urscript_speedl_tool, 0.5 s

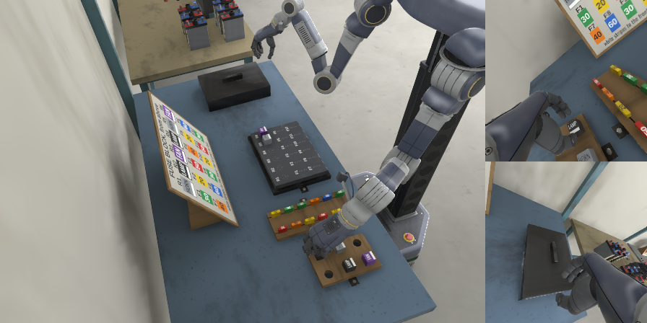R 20 825 1308, 0 100 -1, -96 0 30, 30, tips 15 25 124, 21 69 125, 4 69 125, -12 70 122, -28 72 109. L 141 921 486, -1 100 0, 95 0 30, 35, tips 15 -22 124, 23 -72 125, 7 -72 125, -10 -40 66, -21 -39 59. Base. Camera 993, -6 75 66, 100 8 0

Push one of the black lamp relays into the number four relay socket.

speedl(in_tool([0.000, 0.000, 0.000, 0.00, 0.00, 0.00]), a=5) # right
rq_move(174) # right
set_thumb([0.000, 0.000, 0.000]) # right
set_index([0.000, 0.000, 0.000]) # right
set_middle([0.000, 0.000, 0.000]) # right
set_ring([0.000, 0.000, 0.000]) # right
set_little([0.000, 0.000, 0.000]) # right
speedl(in_tool([-0.002, 0.000, 0.039, 0.00, 0.00, 0.00]), a=5) # left
rq_move(177) # left
set_thumb([0.001, -0.010, 0.000]) # left
set_index([0.000, 0.008, 0.000]) # left
set_middle([0.000, 0.010, 0.000]) # left
set_ring([0.000, 0.000, 0.000]) # left
set_little([0.000, 0.000, 0.000]) # left
set_base([0.000, 0.000, 0.000])
